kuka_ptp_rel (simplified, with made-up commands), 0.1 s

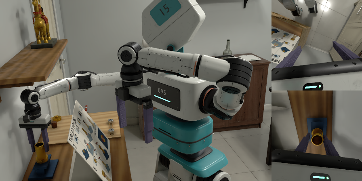R joints 89 42 -85 60 87 -94 152, 583 -361 121, 0 0 -100, 72 -69 0, 52. L joints 137 34 -107 94 -51 99 -123, 411 159 359, 0 0 -100, 0 100 0, 128. Torso joints 383. Base. Camera 892 840 810, -55 -76 -35, -80 60 -6

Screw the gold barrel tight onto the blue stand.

R: PTP_REL {A1 -0.12, A2 -0.01, A3 0.27, A4 0.06, A5 -0.17, A6 -0.13, A7 -7.51}
R: GRIP(57.2)
